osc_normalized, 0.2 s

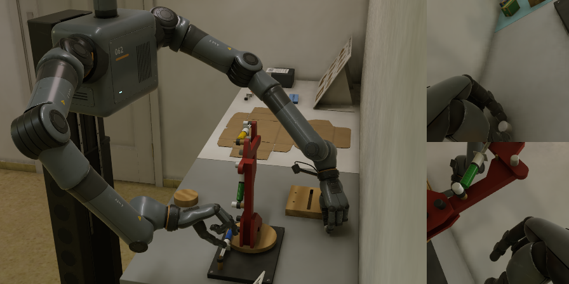R 495 -184 141, 69 14 -71, 50 61 61, 12, tips 16 27 123, 25 67 125, 6 44 75, -13 40 67. L 669 165 17, 0 0 -100, -66 75 0, 5, tips 17 -31 124, 25 -61 125, 6 -44 75, -13 -40 67. Base. Camera 965 -1222 907, -40 82 -41, 90 43 -1

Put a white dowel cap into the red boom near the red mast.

[0.000, 0.000, 0.000, 0.000, 0.000, 0.000, 0.74, 0.000, 0.000, 0.000, 0.000, 0.000, 0.000, 0.000, 0.000, 0.000, 0.000, 0.000, 0.000, 0.000, 0.000, 0.000, 0.000, 0.000, 0.000, 1.00, -0.001, 0.000, 0.001, -0.002, -0.004, 0.001, 0.000, 0.000, 0.000, 0.000, 0.000, 0.000, 0.000, 0.000, 0.000]
